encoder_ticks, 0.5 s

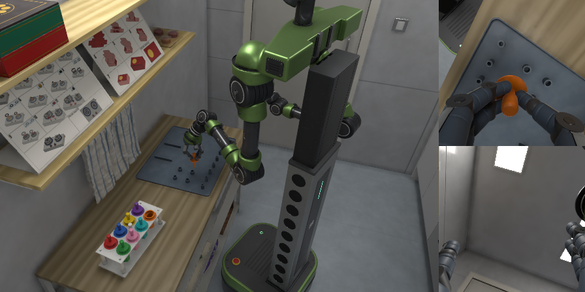R joints 0 -44 132 1 40 -1, 303 -222 1351, 19 -1 98, -98 1 19, 126, tips 0 -75 146, 12 74 147, -12 74 147. L joints -19 -9 116 -36 -89 -117, 423 167 948, -1 -1 -100, 67 75 -1, 3, tips 0 12 145, 12 -9 147, -12 -8 146. Torso joints 747. Base. Camera -518 1155 2122, 48 -61 -63, -78 -63 1
2043,1552,3554,2064,2503,2032,126,0,-75,146,12,74,147,-12,74,147,1827,1943,3363,1639,1031,711,3,0,12,145,12,-9,147,-12,-8,146,747,0,0,2048

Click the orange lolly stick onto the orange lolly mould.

2043,1552,3554,2065,2503,2031,126,0,-75,146,12,74,147,-12,74,147,2081,1914,3411,1647,1034,664,0,0,9,145,12,-7,146,-12,-8,146,747,0,0,2048
